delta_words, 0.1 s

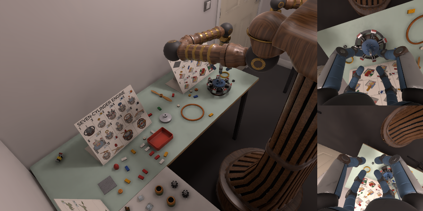R 651 849 1390, 0 100 0, -90 0 -44, 43, tips 0 -32 179, 32 0 179, 0 31 179, -32 0 179. L 350 960 1324, 0 100 0, -26 0 -96, 64, tips 0 42 178, 41 0 179, 0 -42 179, -42 0 179. Base. Camera 1965, -6 70 72, 100 9 0

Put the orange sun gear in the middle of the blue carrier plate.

R right 0 tipaway 0 close 1t500499500i500500500m500500500r500500500 L right 0 close 2t500494501i499499502m500500501r501499502 B500500500
